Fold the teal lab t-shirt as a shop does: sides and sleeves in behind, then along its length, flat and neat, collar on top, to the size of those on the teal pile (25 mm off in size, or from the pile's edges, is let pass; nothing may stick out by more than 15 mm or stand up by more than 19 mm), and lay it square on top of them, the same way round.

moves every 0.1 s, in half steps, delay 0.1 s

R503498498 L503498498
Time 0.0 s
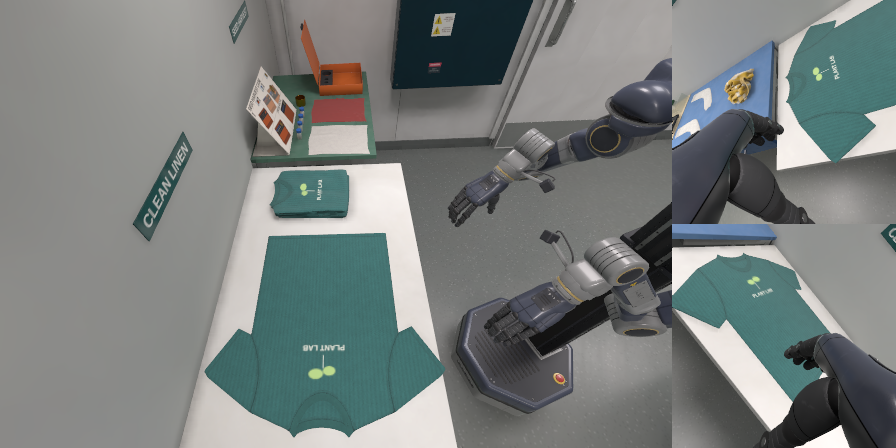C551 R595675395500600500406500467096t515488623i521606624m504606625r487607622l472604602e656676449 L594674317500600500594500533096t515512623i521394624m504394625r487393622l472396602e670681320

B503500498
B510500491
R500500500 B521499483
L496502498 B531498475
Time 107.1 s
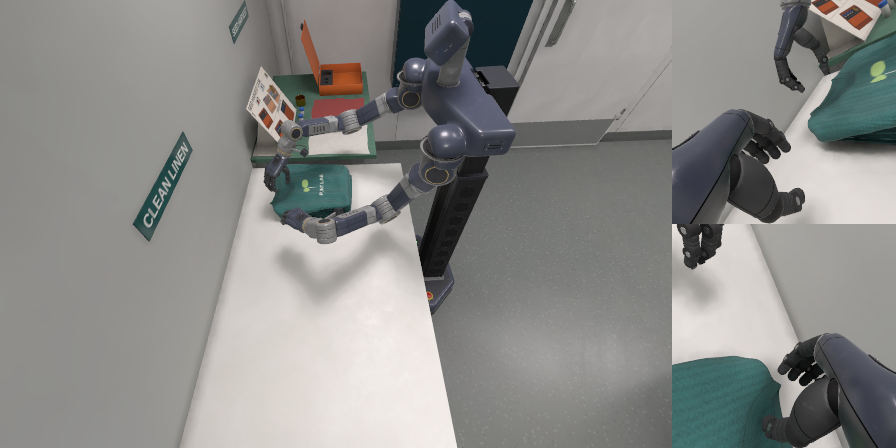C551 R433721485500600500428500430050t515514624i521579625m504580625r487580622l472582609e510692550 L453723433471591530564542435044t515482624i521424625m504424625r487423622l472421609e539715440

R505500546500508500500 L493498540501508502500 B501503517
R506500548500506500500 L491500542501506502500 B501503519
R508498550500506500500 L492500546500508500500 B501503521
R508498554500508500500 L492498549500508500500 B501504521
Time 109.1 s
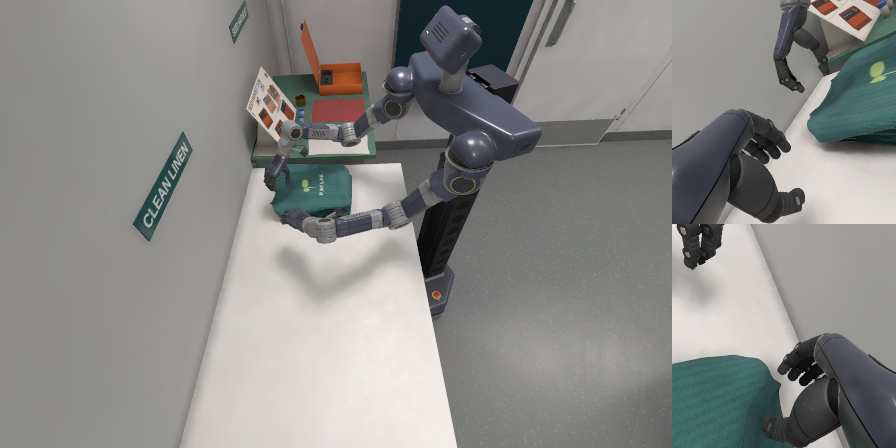C551 R433721485500600500428500430050t515514624i521579625m504580625r487580622l472582609e509703543 L453723433471591530564542435044t515482624i521424625m504424625r487423622l472421609e547712430

R504498512500502500500 L500498510 B500501504
B500500502
R503498500
L502498499
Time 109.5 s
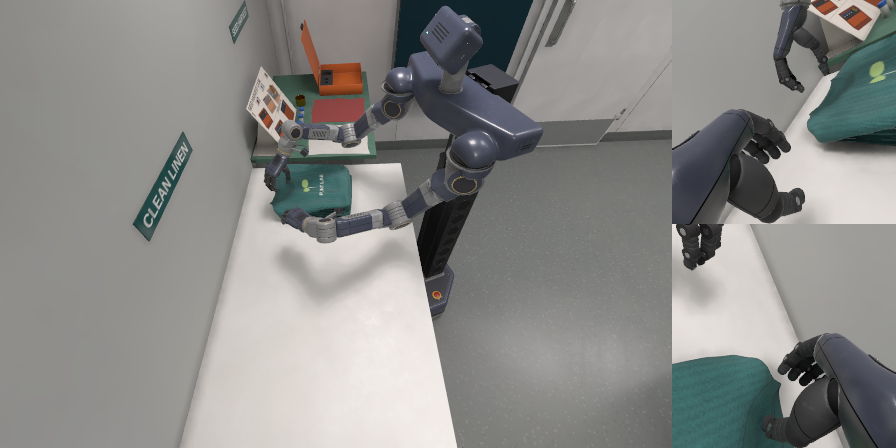C551 R433721485500600499428500430050t515514624i521579625m504580625r487580622l472582609e509703543 L453723433470591530564542435044t515482624i521424625m504424625r487423622l472421609e548712430

hold
hold
R502498499502502499500m500499500
R494504495504508495500
R484510492507516490500t500501500i500499500r500499500
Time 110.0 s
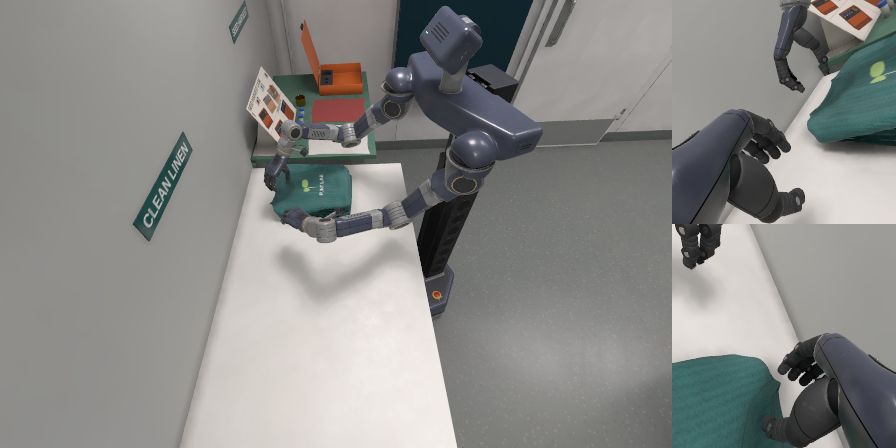C551 R433721486501600500428500431050t515514624i521579625m504580625r487580622l472582609e509703543 L453723433470591530564542436044t515482624i521424625m504424625r487423622l472421609e548712430

R478510491509520486500
R478510491509520486500l500499500
R480510490508520487500
R481510492509520488500t500501500i500499500r500499500
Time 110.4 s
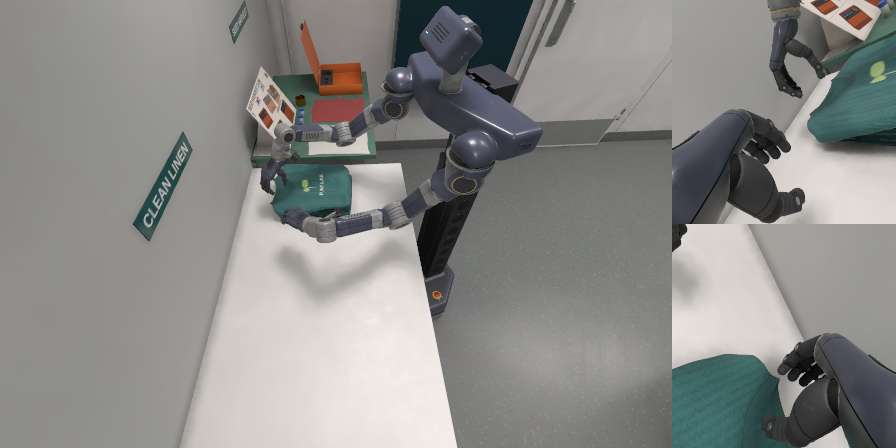C551 R429724484511599505420512442049t515515624i521578625m504579625r487579622l472582609e502699539 L453723433470591530564542436044t515482624i521424625m504424625r487423622l472421609e548712430

R480510493510520487500i500499500m500499500
R480512493509520486500
R480512493509518486500
R480512493510518487500t500501500i500499500r500499500l500499500
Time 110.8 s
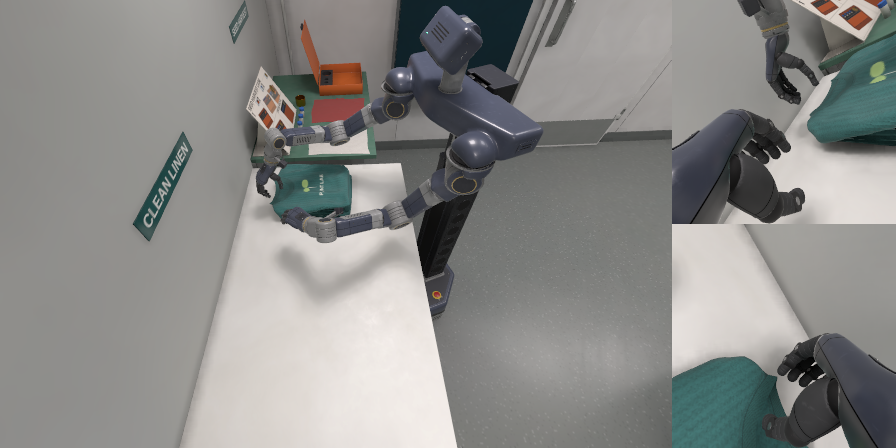C551 R424727483523597509414525456047t515516624i521577625m504578625r487579622l472581609e495693534 L453723433470591530564542436044t515482624i521424625m504424625r487423622l472421609e548712430

R478510491509520488500i500499500
R481512492508520487500i500500499
R488516494506516488500i500501500
R495520494504512492500i500501500
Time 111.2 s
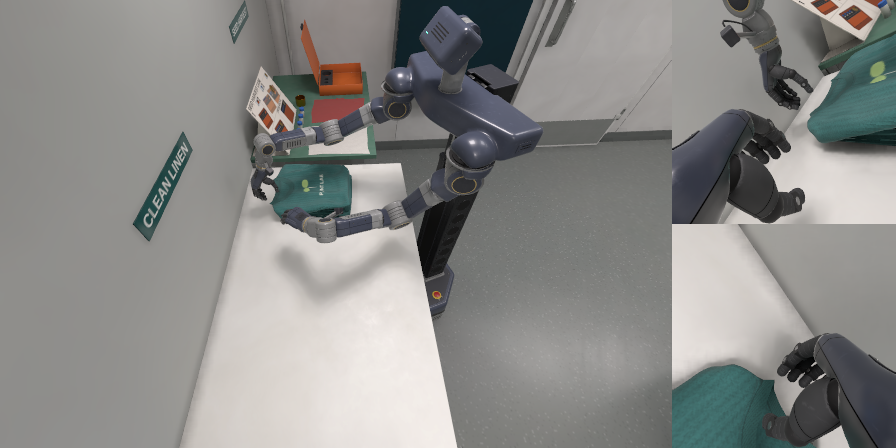C551 R419730481535593511412537471046t515516624i521577625m504578625r487578622l472580609e489687526 L453723433470591530564542436044t515482624i521424625m504424625r487423622l472421609e548712430

R499522496504510492500
R499522496503510490500
R498522497503510490500
R499522496501510492500
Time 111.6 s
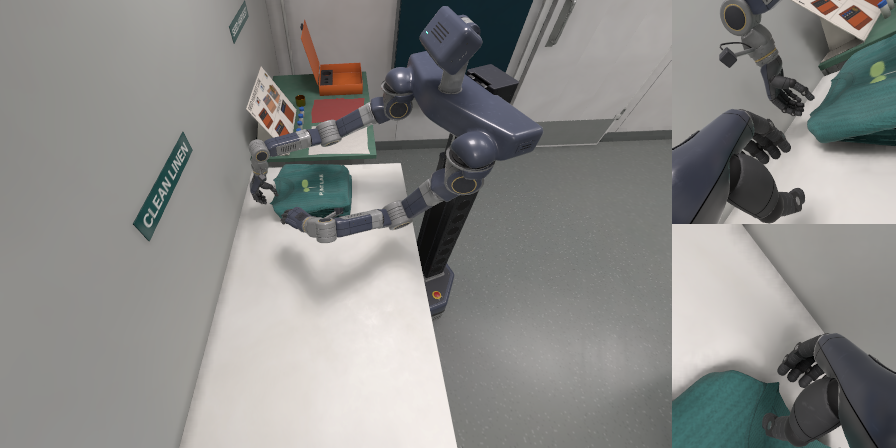C551 R418735481543590510413545480046t515517624i521578625m504578625r487578622l472580609e487684520 L453723433470591530564542436044t515482624i521424625m504424625r487423622l472421609e548712430

R502520496501506494500
R506518498500504497500
R507514500502502499500
R508514501502502499500
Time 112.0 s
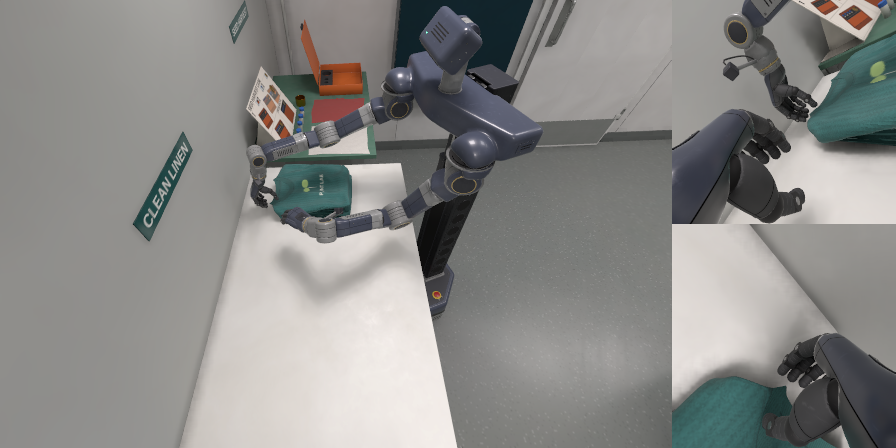C551 R418740480549587508414549485046t515517624i521578625m504578625r487578622l472580609e486682516 L453723433470591530564542436044t515482624i521424625m504424625r487423622l472421609e548712430

R513510500
R517502499
R517498499
R519498498
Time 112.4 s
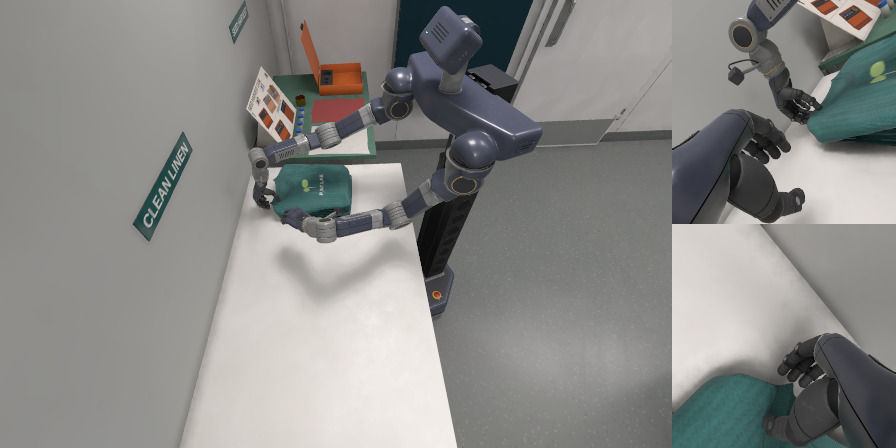C551 R420742480549587508415550486046t515517624i521578625m504578625r487578622l472580609e487684517 L453723433470591530564542436044t515482624i521424625m504424625r487423622l472421609e548712430

R520498500m500499500
R518500501
R513500500m500497500
hold
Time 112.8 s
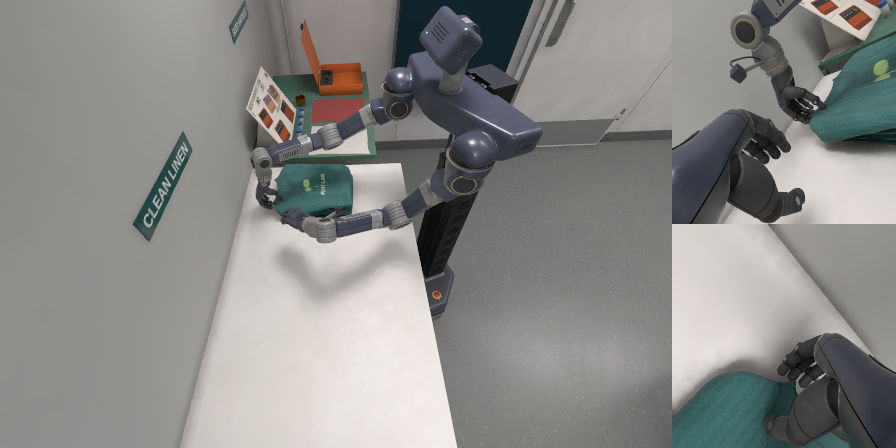C551 R424742480549587508414550486047t515517624i521578625m504579626r487578622l472580609e489688520 L453723433470591530564542436044t515482624i521424625m504424625r487423622l472421609e548712430

hold
Rm500497499
R504498499
R506498501t500502500i500499500m500498500r500494500l500494500
R508496501500500503500t501508499i500496500m500498500
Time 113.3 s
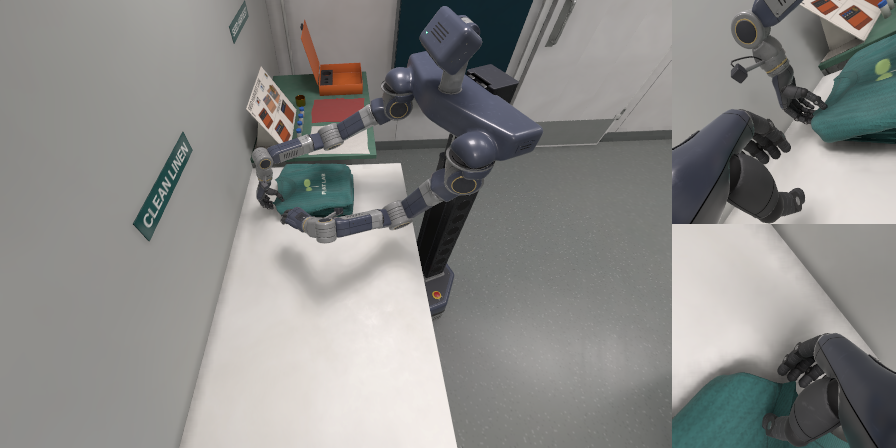C551 R424742480549587508415550486046t515517624i521578625m504578625r487578622l472580609e489688520 L453723433470591530564542436044t515482624i521424625m504424625r487423622l472421609e548712430

R508494501
R508496501500500503500t500507499i500496500m500497499r500498499l500498500
R508496501499500506500t500504499i500497499m500496499r500498499l500497500e504504515
R507494500498500511500t500503500i500497500r500499500
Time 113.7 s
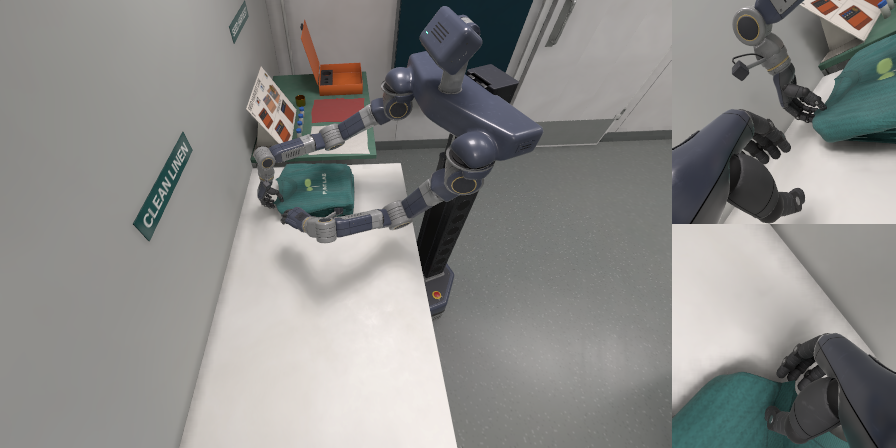C551 R425742480547588508413548485036t516524623i521573625m504577625r487572621l472574609e490689522 L453723433470591530564542436044t515482624i521424625m504424625r487423622l472421609e548712430

R506492501498500517500i500498500m500495500
R508492501496500518500t500502500l500498500
R507492500496500518500t500504500i500497500m500496500r500499500l500497500
R507492500498500517500t500505499i500496499m500496499
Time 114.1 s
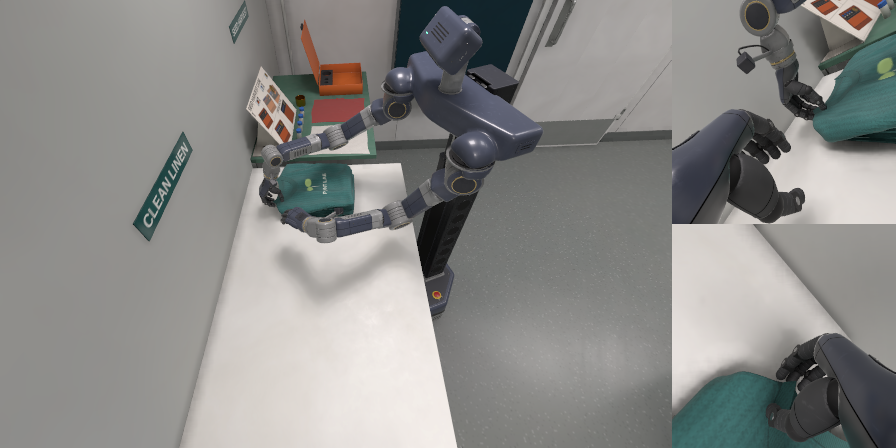C551 R426740480536593506408536484030t516527623i521571625m504572625r487571622l472571609e494694527 L453723433470591530564542436044t515482624i521424625m504424625r487423622l472421609e548712430

R507494500498500517500t500506499i500495499r500499500l500498500
R507494500498500517500t500507498i500495499m500496499r500499500l500497500
R507494500497500515500t500506499r500498500
R507494500497500515500t500506499i500496500m500497500
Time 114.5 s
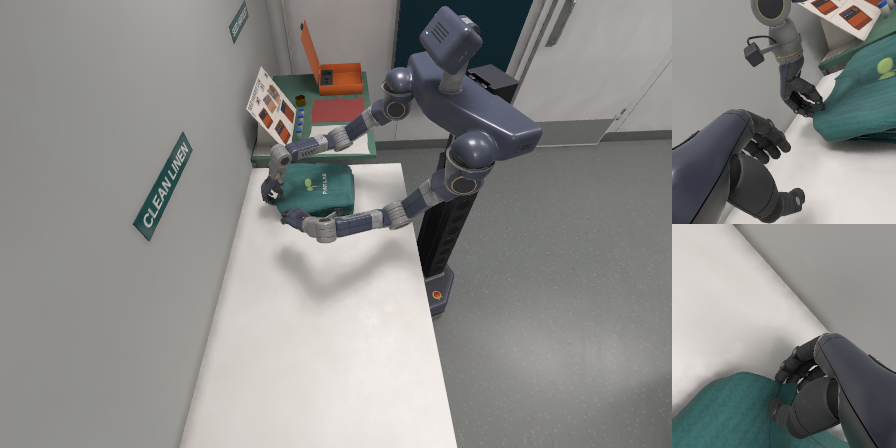C551 R426739480524597504404524484017t516534622i521565624m504568624r487570622l472568609e499699531 L453723433470591530564542436044t515482624i521424625m504424625r487423622l472421609e548712430

R508494501498500517500t500506499i500496500m500497500r500498500l500498500
R508494501498500517500t500506498i500496499m500497500r500498500l500498500
R509496498498500514500t501507498i500495499m500496500l501497500
R507496500498500511500t501506498i500495499m500496500r500498499l501497500
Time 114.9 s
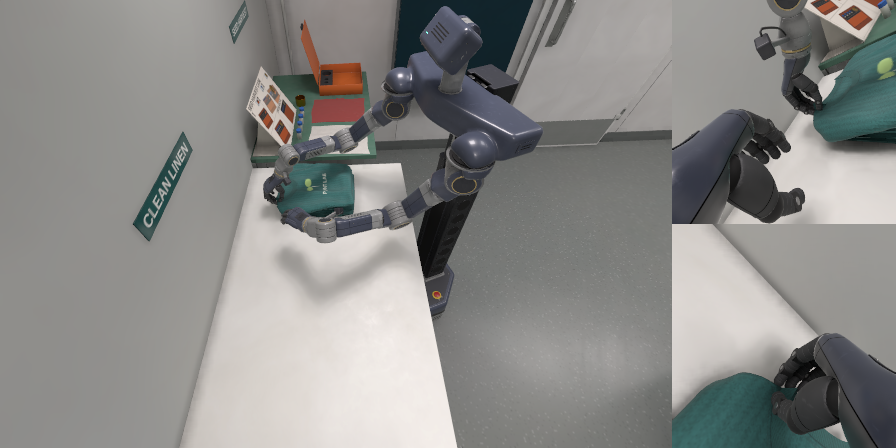C551 R427739480511599502402512483006t516541621i521560624m504564624r487568622l472565609e504703534 L453723433470591530564542436044t515482624i521424625m504424625r487423622l472421609e548712430

R507496500499500508500t501506498m500496499r500498499
R509498498499500508500t500506498i500495499m500496499l500497500
R509498498497500510500t501507497i499494498m500497499
R508498501497500510500t501508497i499493498m500497499r500499500l500498500
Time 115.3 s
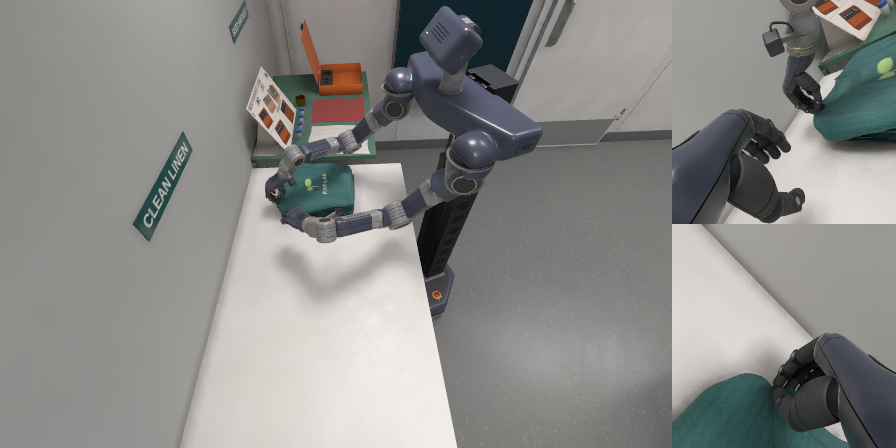C551 R428738480503600500401503483000t516545620i521558624m504559623r487566621l473561609e509707535 L453723433471591530564542436044t515482624i521424625m504424625r487423622l472421609e548712430

R508496501500500507500t501509497i499492498m500497500l500498500
Rt502510496i500491497
R507498500t502512495i500490496m500497499r500499500l500498500
R507498500t502513494i500488496m500496499l500498500
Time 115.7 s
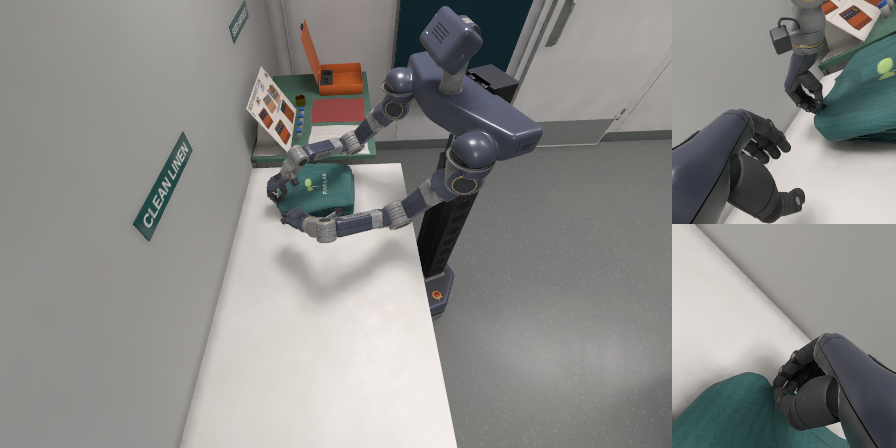C551 R429738480500600500401500483000t516546620i521559624m504557623r488565621l473559609e511708535 L453723433470591530564542436044t515482624i521424625m504424625r487423622l472421609e548712430

R507498500t502514494r500499500
R507498500498500501500t502515493i499487495m500496499r500499500
R507498500t502517492i498486495m500495499r500498500l500498500
Ri498485494m500495498
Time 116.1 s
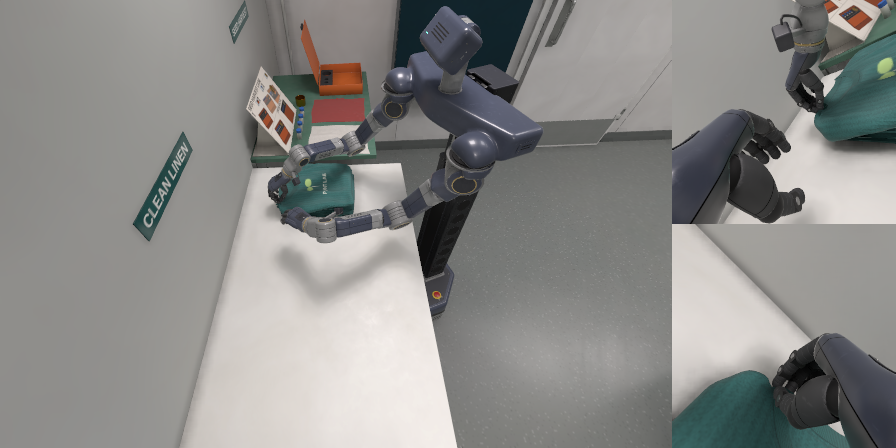C551 R430738480500600500401500483000t516547620i521558625m504556624r488563621l472557609e513709536 L453723433470591530564542436044t515482624i521424625m504424625r487423622l472421609e548712430

Rt503517491r500498500
Rt503518491i499484494m500495498l500499500
Rr500498500
hold
Rt503519491i500483494m501494498r500498500l500499500
hold
Ri500483493r500498500l500499500
Rt503520490i499483493m501493497l500499500
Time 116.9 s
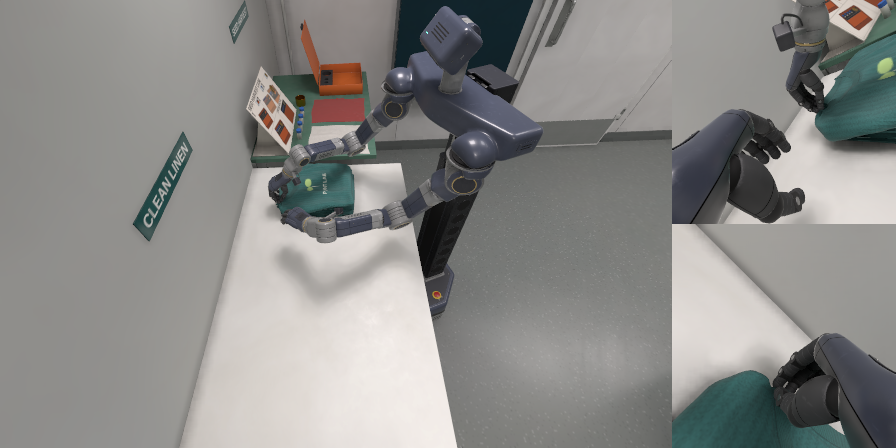C551 R430738480500600500401500483000t516547621i521558626m504555624r488559621l472555609e513709535 L453723433470591530564542436044t515482624i521424625m504424625r487423622l472421609e548712430

Rr500498500l500499500
hold
R503496498i499483493m500493497r500498500
hold
Rr500498500
Ri498483493l500499500
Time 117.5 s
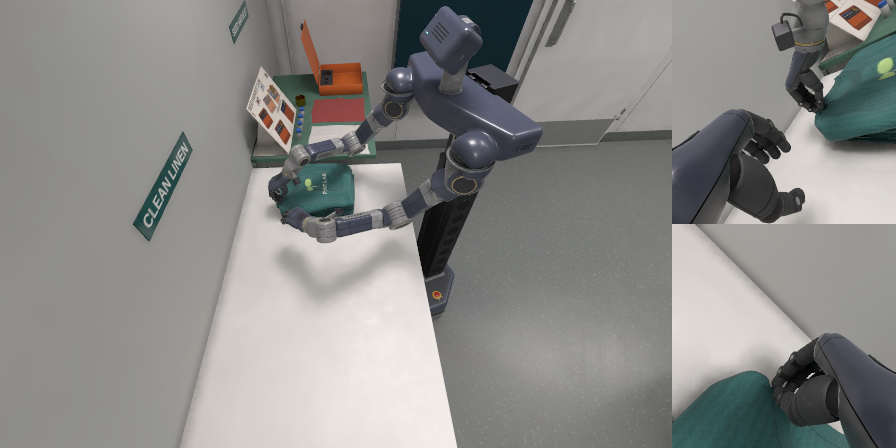C551 R430738480500600500401500483000t516547621i523557625m504555625r488556621l472554609e513709535 L453723433470591530564542436044t515482624i521424625m504424625r487423622l472421609e548712430

Rr500498500
hold
R503500500502500499500
R503498500501500494500t502512494i497488495m500495498l500502500
R504498499503500490500t500497501i498497499m500501500r500504501l501505500e480484503
R504498499503500488500t499488503i498502500m500504501r500506501l499508500
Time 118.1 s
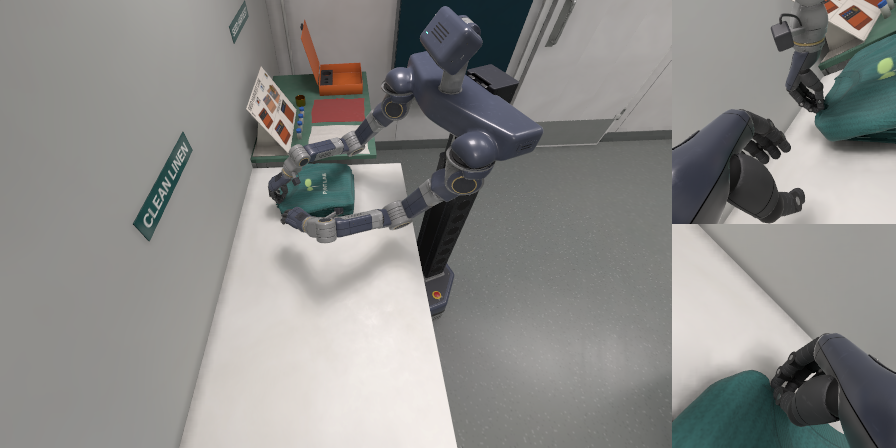C551 R430738480503600500401503483000t515547621i522557625m504555625r488554621l472554609e510708536 L453723433470591530564542436044t515482624i521424625m504424625r487423622l472421609e548712430

R504498499502500489500t500485504i499504500m500506501r500507501l500506500
R506498501502500489500t501484503i500506500m500507501r500505500l500506500
R507496500502500489500t500492501m500504500r500503500l501505500
R507496500t500495500i500504500m500504500r500504500l501506500
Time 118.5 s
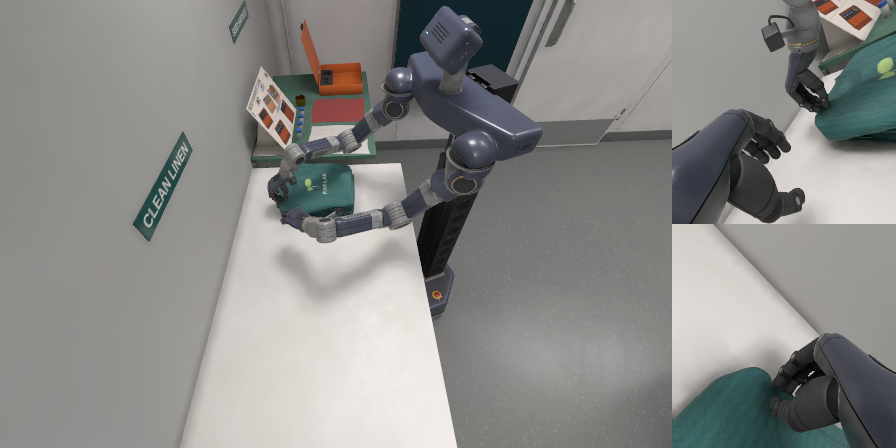C551 R431738480511599502402511483013t515533625i521560625m504561626r488561622l472561609e508706535 L453723433470591530564542436044t515482624i521424625m504424625r487423622l472421609e548712430

R506496501500500497500i500503500r500504500l500505500
R507498500t500497500i500504500m500504500r500505500l500505500
R507498500502500499500t500497500i500504500m500504500r500504500l500504500
R507498500t500496500i500504500m500504500r500504500l500504500
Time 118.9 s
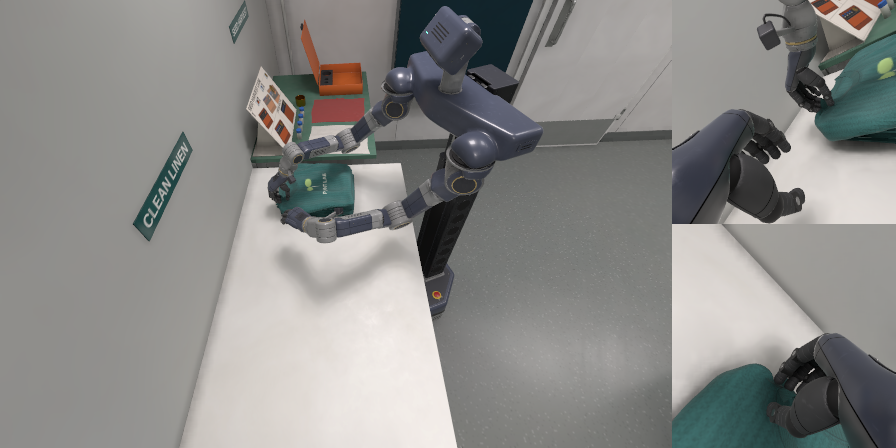C551 R432737481514599502402514483022t515528625i521565625m504565626r488566621l472567609e507705535 L453723433470591530564542436044t515482624i521424625m504424625r487423622l472421609e548712430

R507498500t500496500i500503500m500503500r500503500l500504500
R508500501500500497500t500496500i500504500m500504500r500504500l500504500
R508498501t500496500l500504500
Rt500496500i500504500m500504500r500504500l500504500
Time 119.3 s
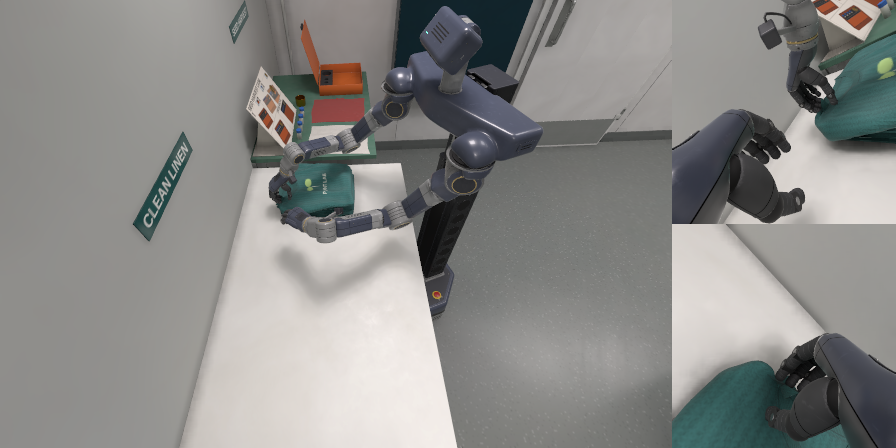C551 R434737481516599503403516484032t515523625i521570625m504571626r487571622l472573610e507705535 L453723433470591530564542436044t515482624i521424625m504424625r487423622l472421609e548712430

R507498500t500496500i500503500m500503500r500503500l500503500
R507498500t500495500i500504500m500504500r500504500l500504500
R507500500i500503500r500503500
R506502501499500508500t500498500
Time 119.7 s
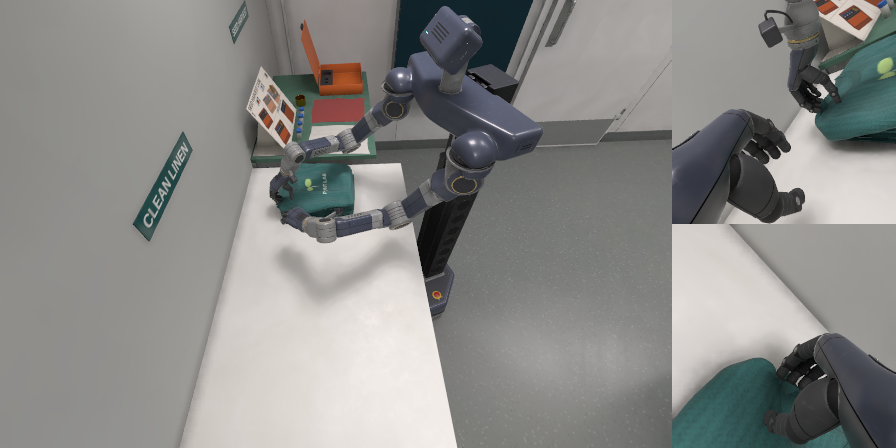C551 R435737481516599503403516484041t515519625i521575625m504575626r487575622l472577610e507705535 L453723433470591530564542436044t515482624i521424625m504424625r487423622l472421609e548712430

R506504501496500518500
R508506501497500522500
R510506500497500522500
R507506500497500522500
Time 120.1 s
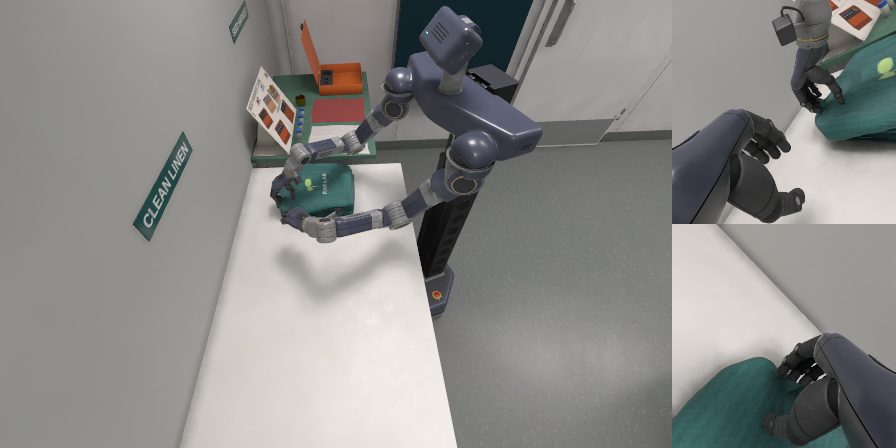C551 R435738481505600501402505483044t515517625i521576625m504576626r487577622l472579610e514710536 L453723433470591530564542436044t515482624i521424625m504424625r487423622l472421609e548712430

R507506500496500521500
R504502499497500512500
hold
Rt501500500
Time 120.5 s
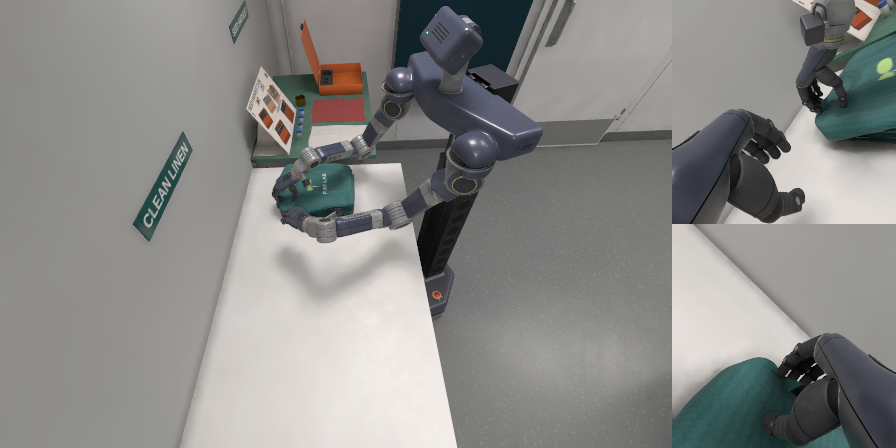C551 R436739481491600498402491483044t514517625i521576625m504576626r487577622l472579610e523715536 L453723433470591530564542436044t515482624i521424625m504424625r487423622l472421609e548712430

hold
R503500500t501501500i500499500m500499500r500499500l500499500
R507502500500500503500
R510502500499500506500t501502500r500496500l500496500
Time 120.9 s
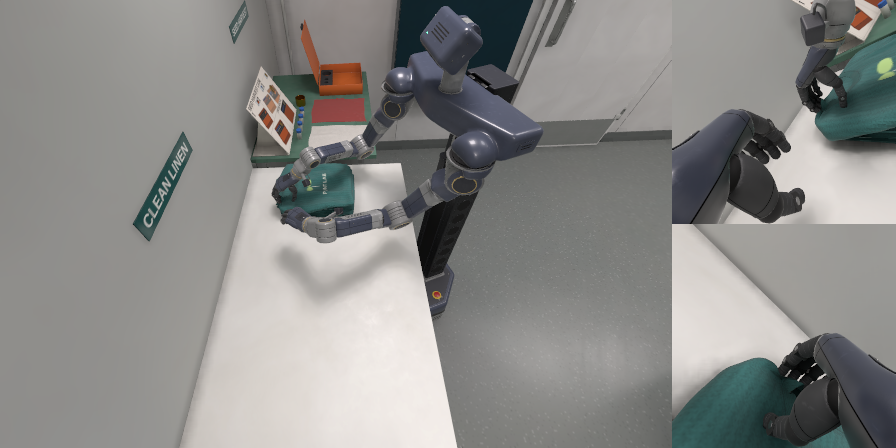C551 R435739481491600498402491483044t515517625i521576625m504576626r487577622l472579610e522715536 L453723433470591530564542436044t515482624i521424625m504424625r487423622l472421609e548712430

R510502500499500506500t501510498i500495499m500497499r500494500l500494500
R507502500t502518496i500490498m500494498r500494500
R507502500500500503500t503527492i499485497m500491498l500496500
R507500500t503526492i499486497m500492498r500497500l500497500
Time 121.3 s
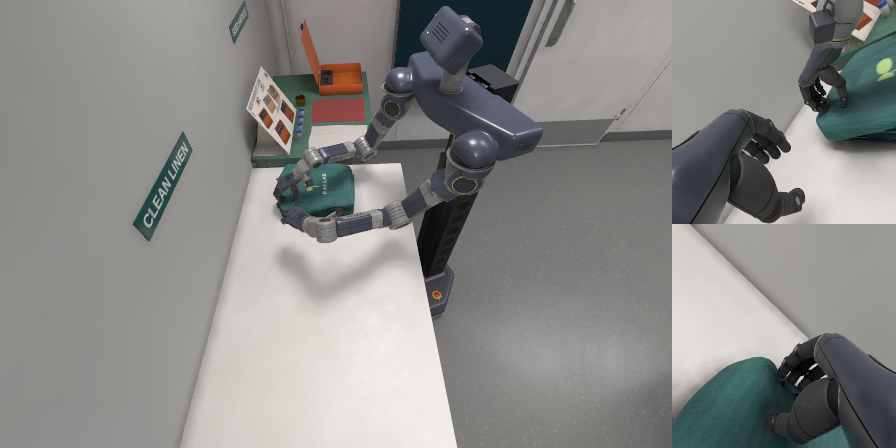C551 R437740481488599498402488483031t515526623i521571625m504573625r487571622l472573610e526716536 L453723433470591530564542436044t515482624i521424625m504424625r487423622l472421609e548712430

R507498500500500503500i500489498m500492499r500496500l500496500
R507498500500500503500t500507499r500494500l500494500
R508500501500500503500t499500501i500496499m500496500r500494500l500494500e505500504
Rt499497502i500497500r500494500l500494500
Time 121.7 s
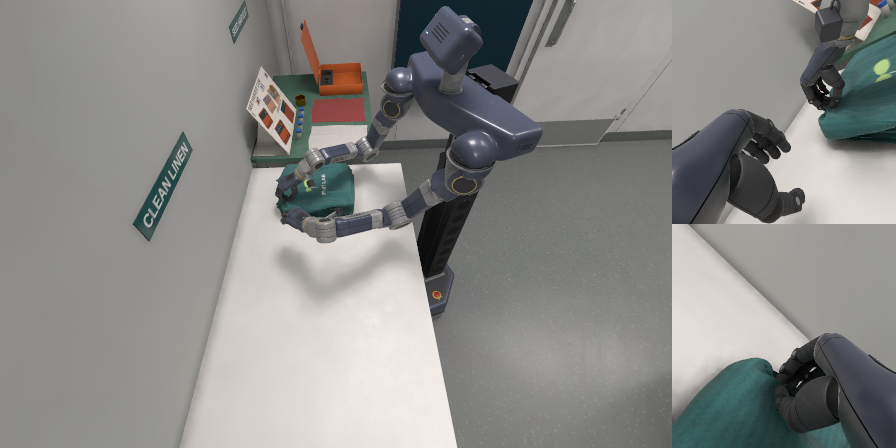C551 R438740481486599498402486484001t517547618i521560623m504564623r487566622l472568610e528717535 L453723433470591530564542436044t515482624i521424625m504424625r487423622l472421609e548712430

R506498501t499494503i500498500m500498501
R507498500500500503500t499494503i500499501r500497500l500497500
R507498500r500498500
R507498500t500500501i500498500m500498500r500498500l500498500
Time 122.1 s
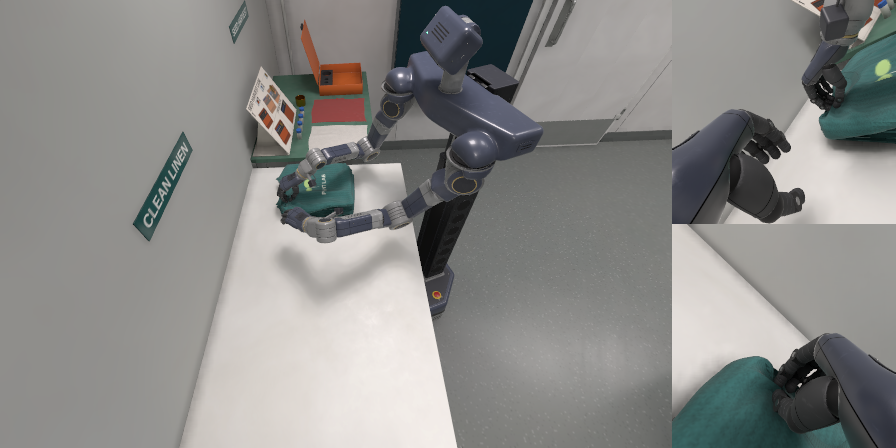C551 R439740482485599497403485484004t516542621i521559624m504562624r487560622l472562610e530718535 L453723433470591530564542436044t515482624i521424625m504424625r487423622l472421609e548712430

Rr500498500l501498500
R506500501t500504499i500497499m500497499r500498500
R507498500t500507497i500495498m500496499r500498500l500498500
R507498500t501510496i500494498m500496499r500498500
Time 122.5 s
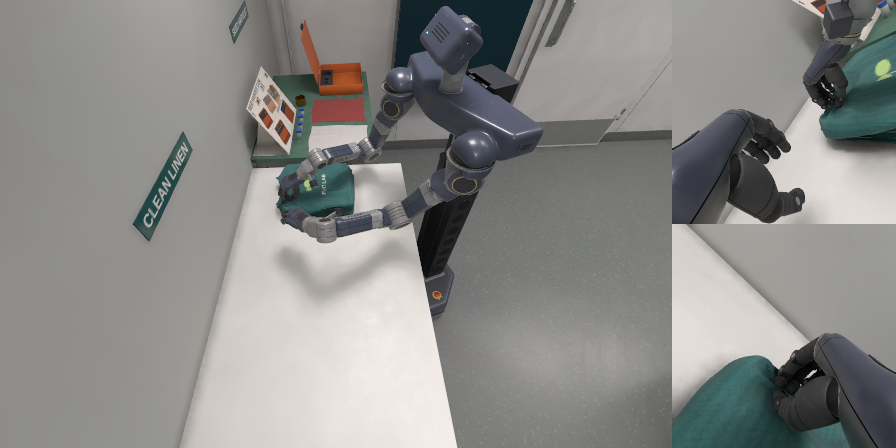C551 R439740482485599497403484484002t516542621i521558624m504560624r487558622l473560610e531718535 L453723433470591530564542436044t515482624i521424625m504424625r487423622l472421609e548712430

R506498501t501513495i499492498m501496499l500498500
R506498501t502516493i499490497m501495498
R507498500t502518492i499488496m501494498r500499500
Rt502519491i500487495m500493498r500498500l500498500
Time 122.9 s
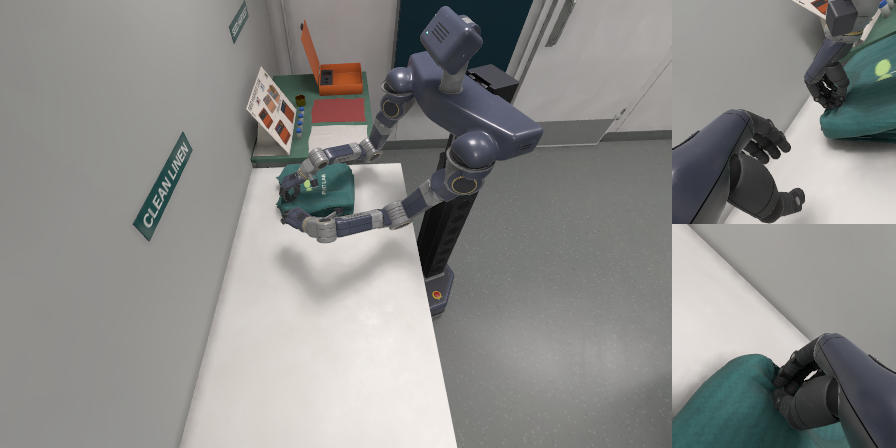C551 R440739482485599497403484484000t516544621i520557624m504558624r487556622l472558610e532718535 L453723433470591530564542436044t515482624i521424625m504424625r487423622l472421609e548712430

R504498499i500486495
R506498501t502520490m500493497r500498500l500498500
R507500500i498485494r500498500
Rt502520490m500493497r500498500l500498500
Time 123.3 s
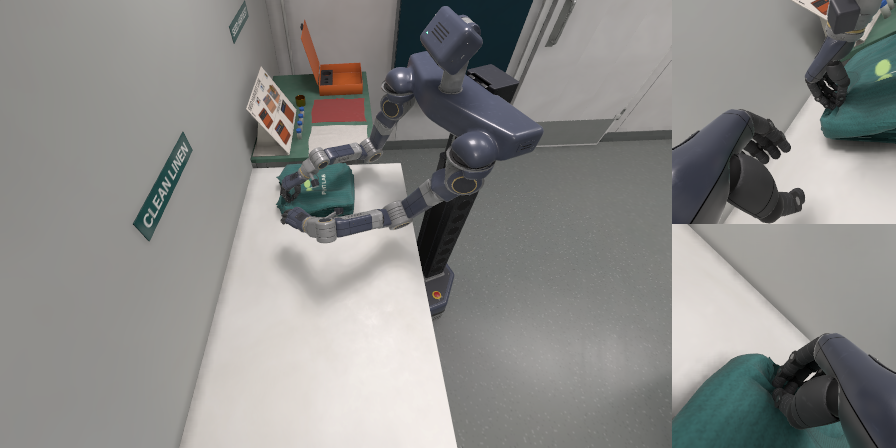C551 R441739482484599497403484484000t516545621i522557625m504556624r487554622l472556610e532719535 L453723433470591530564542436044t515482624i521424625m504424625r487423622l472421609e548712430

R504498499
R503498500
Rt504521490i500484494
hold
hold
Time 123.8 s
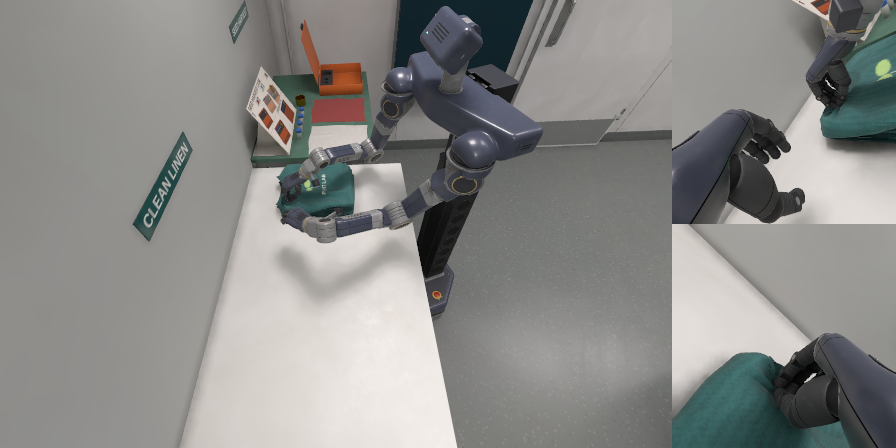C551 R442739482485599497403484484000t515545621i520557625m503556624r487553622l472554610e533719535 L453723433470591530564542436044t515482624i521424625m504424625r487423622l472421609e548712430

Rm501492497r500499500l500499500
hold
Rt503522489i500483493
R503498500r500499500
R504490499
R506482498r500499500l500499500
R506476498m501492497
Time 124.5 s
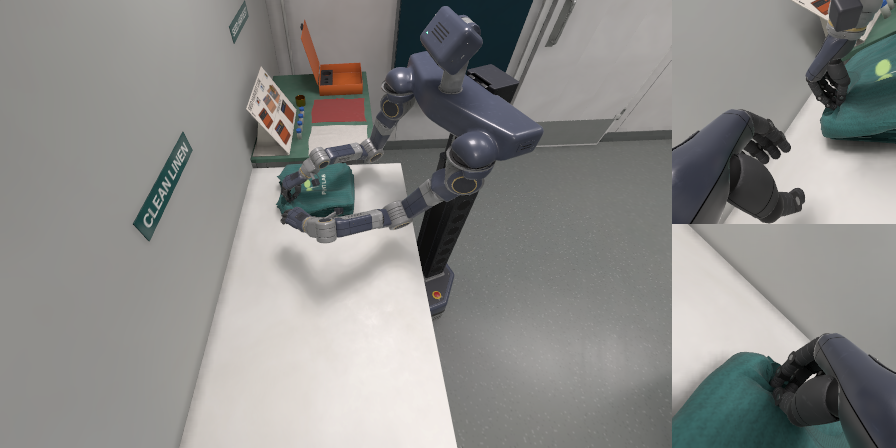C551 R442739482485599497403484484000t516546622i523556625m503555624r487551622l472553610e533719535 L453723433470591530564542436044t515482624i521424625m504424625r487423622l472421609e548712430

R504472499
R506468501
R507466500r500499500
R507470500
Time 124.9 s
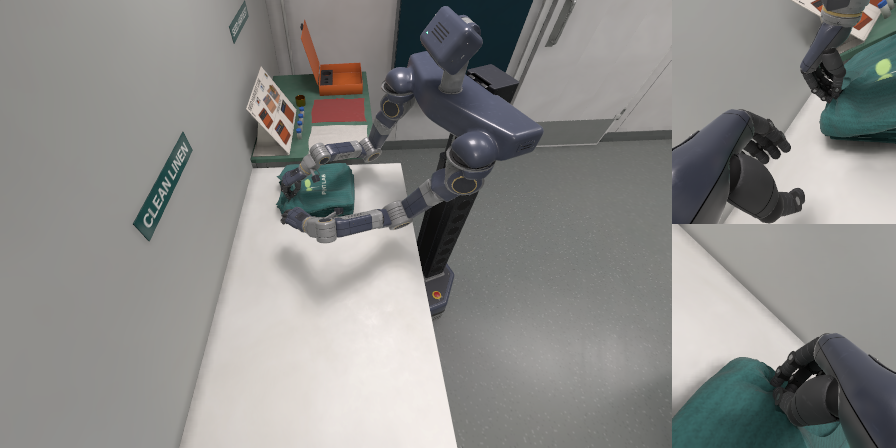C551 R443732482485599497403484484000t516546621i524556625m504554625r487551622l472552610e530718536 L453723433470591530564542436044t515482624i521424625m504424625r487423622l472421609e548712430

R507472500
R506476498
R504480499
R503488500
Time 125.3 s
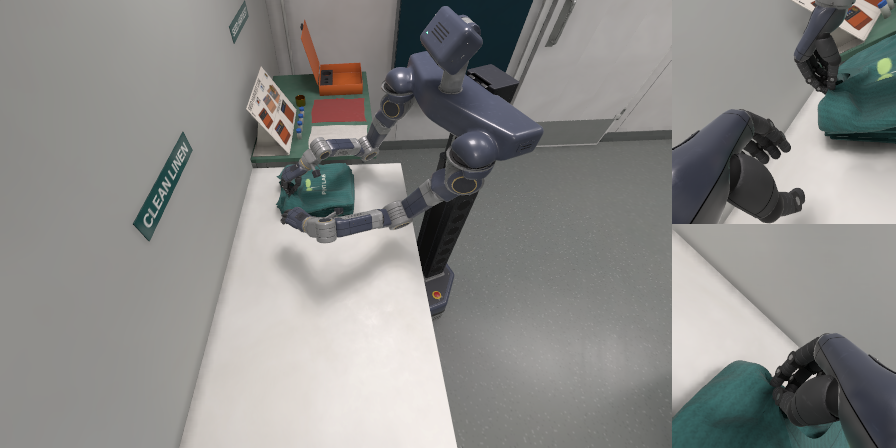C551 R444726482484599497403484484000t516546621i524556625m504554625r487550622l472552610e527716536 L453723433470591530564542436044t515482624i521424625m504424625r487423622l472421609e548712430

hold
hold
hold
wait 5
R506494485500494500500 L508496484
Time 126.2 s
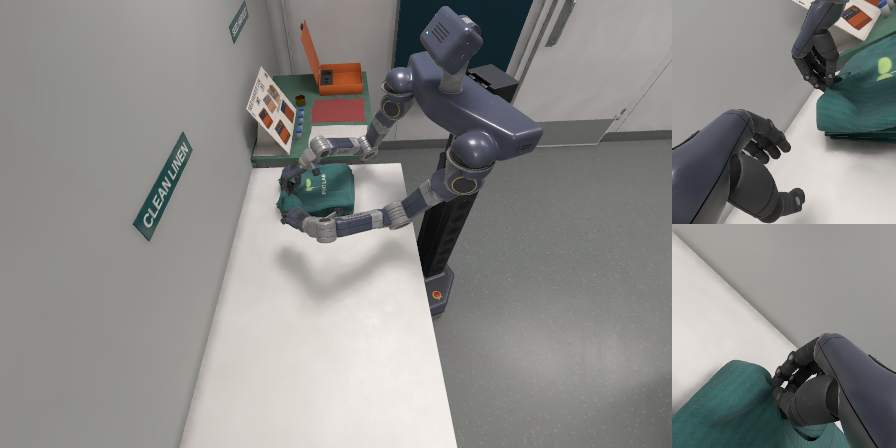C551 R444726482485599497403484484000t516546621i524556625m504554625r487550622l472552610e527716536 L453723433470591530564542436044t515482624i521424625m504424625r487423622l472421609e548712430

R509492473500488497500e476488505 L512492466500502500500
R510490467502486496500e472484506 L515490454
R510490467502486496500e473486501 L516490448500504500500
R510490467500488497500e476490498 L519488443
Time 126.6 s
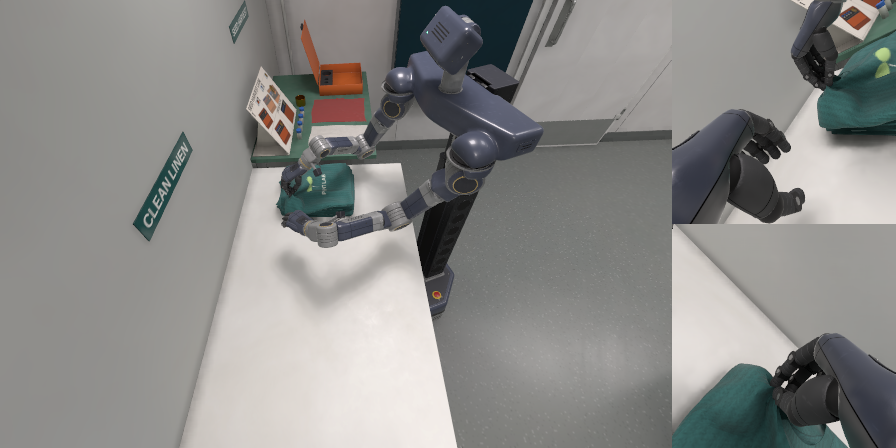C551 R445724477487599497404486477000t516546621i524556625m504554625r487550622l472552610e523714537 L455721427471591530563542435044t515482624i521424625m504424625r487423622l472421609e547711428

R510490467500488497500e476490498 L521488439500504500500
R509490468500486497500t502521489e476488498 L523486435
R511492469500486497500e478488497 L522486430500504500500
R513500468500486497500 L521486431
